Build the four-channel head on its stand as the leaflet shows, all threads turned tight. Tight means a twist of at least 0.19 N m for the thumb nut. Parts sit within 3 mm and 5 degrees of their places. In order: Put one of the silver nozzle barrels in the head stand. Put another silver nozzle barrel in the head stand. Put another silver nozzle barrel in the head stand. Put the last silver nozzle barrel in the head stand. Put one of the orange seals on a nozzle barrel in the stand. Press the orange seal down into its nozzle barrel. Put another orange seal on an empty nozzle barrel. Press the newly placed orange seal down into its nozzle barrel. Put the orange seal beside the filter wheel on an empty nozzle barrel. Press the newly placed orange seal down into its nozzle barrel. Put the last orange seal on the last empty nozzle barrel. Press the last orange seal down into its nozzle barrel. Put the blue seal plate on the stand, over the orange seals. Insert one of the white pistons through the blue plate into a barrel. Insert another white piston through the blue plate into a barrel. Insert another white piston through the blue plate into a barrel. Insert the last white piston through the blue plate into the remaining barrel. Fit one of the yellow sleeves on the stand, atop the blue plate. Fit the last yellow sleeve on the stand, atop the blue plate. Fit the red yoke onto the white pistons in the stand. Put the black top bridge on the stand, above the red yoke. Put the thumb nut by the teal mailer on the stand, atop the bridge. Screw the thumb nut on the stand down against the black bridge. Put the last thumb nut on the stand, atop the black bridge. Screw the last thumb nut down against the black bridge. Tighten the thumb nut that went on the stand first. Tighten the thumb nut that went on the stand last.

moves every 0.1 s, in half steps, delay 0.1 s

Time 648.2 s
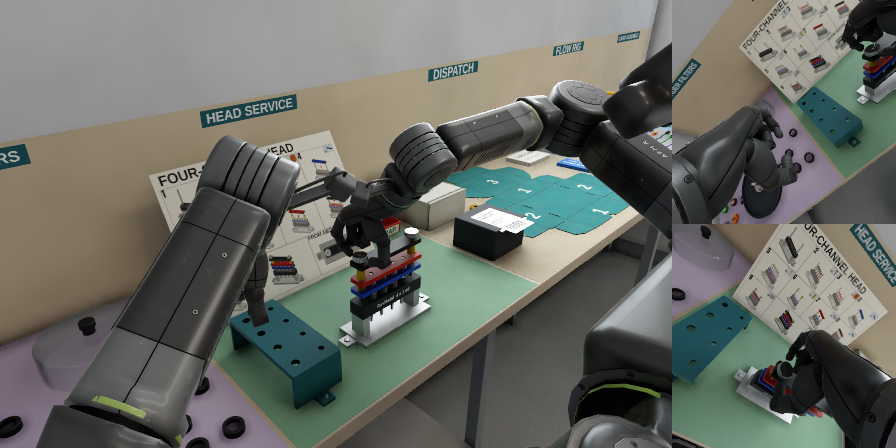C524 R507595424501600500426500567022t516521607i517572607m507543572r490540562l479540556e596545446 L471581372500600500551500414016t517475606i517431607m506457574r490459566l478461560e466562280

R502498501502410501500r500500502l500500502e541540529
R500498503502408501500r500500502
R500498500500408500500l500500501
R502498501500410500500
R502498501500410500500
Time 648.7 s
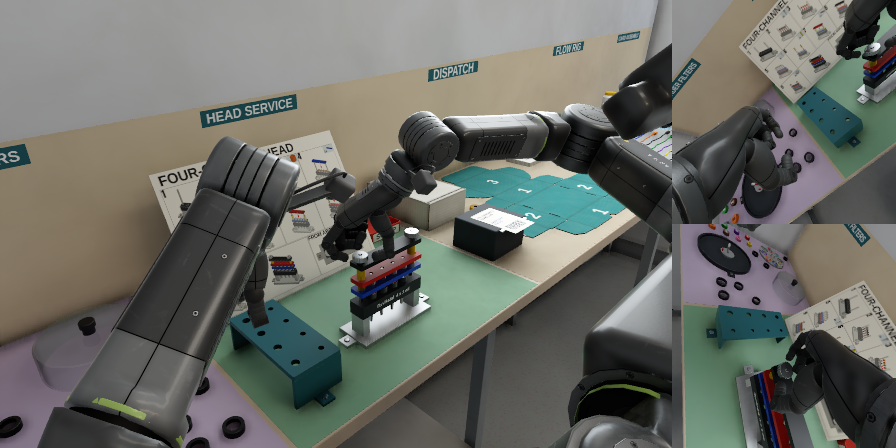C524 R507595424500600500400500495022t516521606i517572607m507544574r490540565l479539559e604556453 L471581372500600500551500414016t517475606i517431607m506457574r490459566l478461560e466562279

R502498501500412500500
R501498498499414502500
R501498498500430503500e458522487
R503498500500448503500
R503498500502472501500
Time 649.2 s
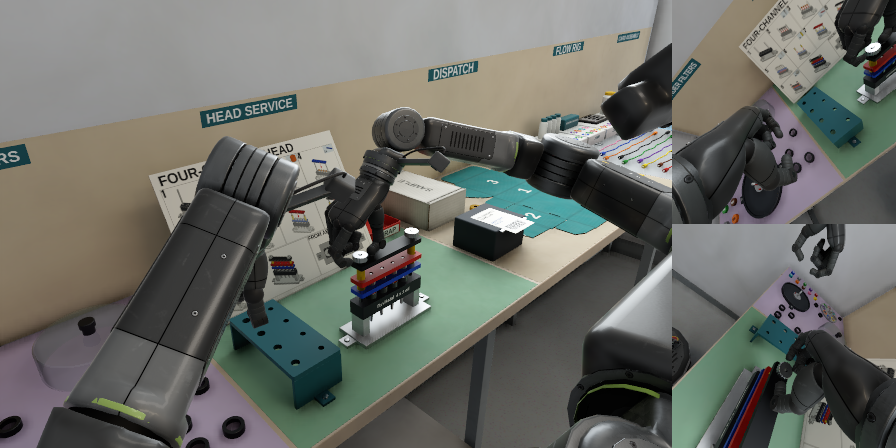C524 R506595424500600499428500431022t516521606i517572607m507544574r490540566l479539559e596567452 L471581372500600500551500414016t517475606i517431607m506457574r490459566l478461560e466562279

hold
hold
hold
hold
Rt501503500i500497500
Rt501509500i501492500
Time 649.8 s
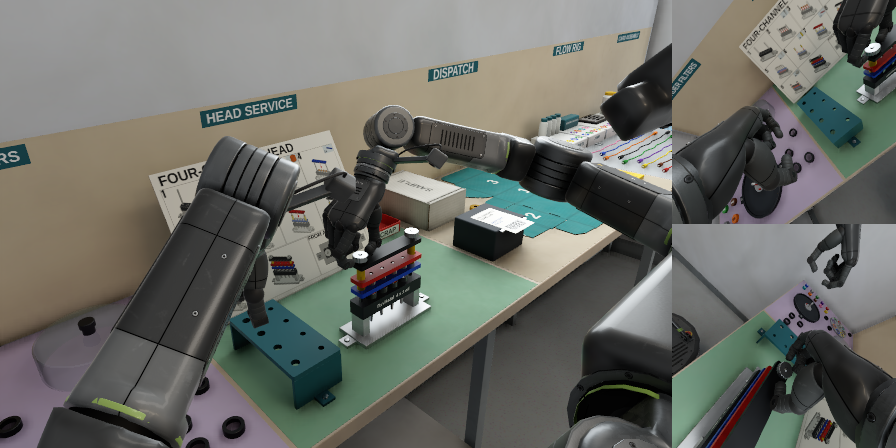C524 R506595424500600500437500423022t516521606i517572607m507544574r490540566l479539559e594567451 L471581372500600500551500414016t517475606i517431607m506457574r490459566l478461560e466562280

Rt501510500i501493500
Rt500504499i500496499m500500499r500500499l500500499
Rt501509496i501492496m500500497r500500497l500500498
Rt502515493i503486492l501500497
Rt502516493i503486492m500500497r500500497
